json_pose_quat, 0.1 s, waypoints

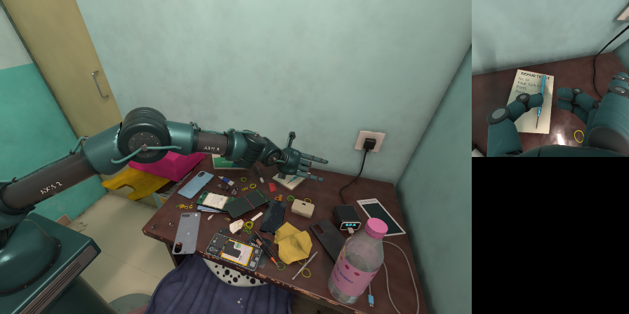R 678 -668 77, 66 -39 -64, -31 -92 24, 20, tips 0 -21 128, 35 100 131, 12 18 131, -12 18 131, -35 102 129. Camera -33 -712 621, 74 34 -58, 38 -92 -5
{"arm": {"position": [0.678, -0.668, 0.077], "rotation": [0.174, 0.901, -0.097, 0.386], "gripper": 0.020, "thumb": [0.000, -0.021, 0.128], "index": [0.035, 0.100, 0.131], "middle": [0.012, 0.018, 0.131], "ring": [-0.012, 0.018, 0.131], "little": [-0.035, 0.102, 0.129]}}

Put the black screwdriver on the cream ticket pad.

{"arm": {"position": [0.658, -0.665, 0.079], "rotation": [0.193, 0.896, -0.137, 0.377], "gripper": 0.021, "index": [0.035, 0.103, 0.129], "middle": [0.012, 0.017, 0.131], "ring": [-0.012, 0.019, 0.131]}}
